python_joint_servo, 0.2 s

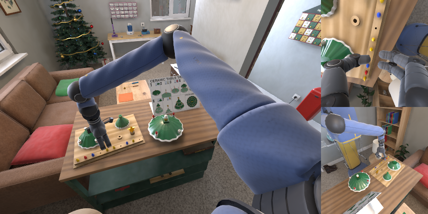R joints 99 10 -113 102 -68 5 -10, 684 88 120, -1 -1 -100, -98 -19 1, 18, tips 0 -21 158, 15 20 160, -15 20 160. Torso joints 759. Camera 137 -36 783, 70 -29 -65, -38 -92 0
arm.servo_j([1.733, 0.179, -1.970, 1.772, -1.187, 0.088, -0.183])
arm.gripper.move(0.018)
arm.move_thumb(0.000, -0.021, 0.158)
arm.move_index(0.015, 0.020, 0.160)
arm.move_middle(-0.015, 0.020, 0.160)
torso.move(0.759)

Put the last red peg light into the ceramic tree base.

arm.servo_j([1.714, 0.093, -1.960, 1.697, -1.184, 0.090, -0.105])
arm.move_middle(-0.015, 0.019, 0.160)
torso.move(0.758)
